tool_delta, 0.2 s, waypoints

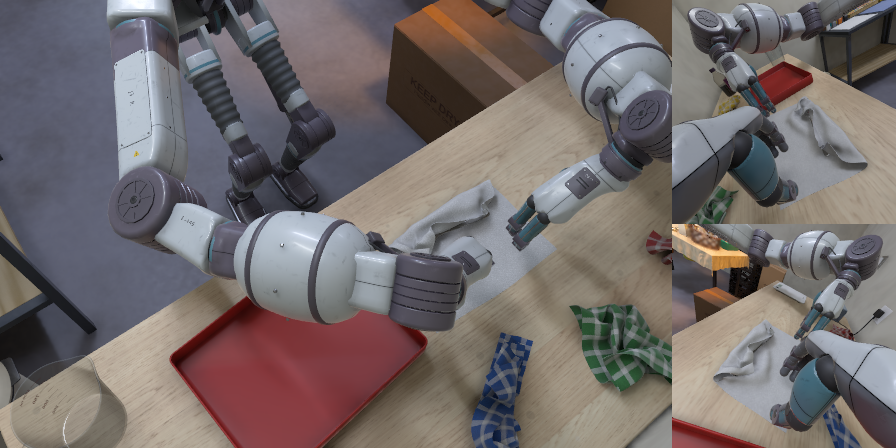R 172 867 389, -7 99 10, 81 0 59, 52, tips 21 22 153, 30 94 155, 6 94 155. L 341 867 506, -6 99 10, 81 -1 59, 52, tips 21 -22 153, 30 -94 155, 6 -94 155. Base. Camera 1790, 0 87 50, 100 0 0

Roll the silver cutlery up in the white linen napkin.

R497498498500497500501t500500500i500500500m500499500 L497501499500496500501t500500500i500501500m500501500 B501500500
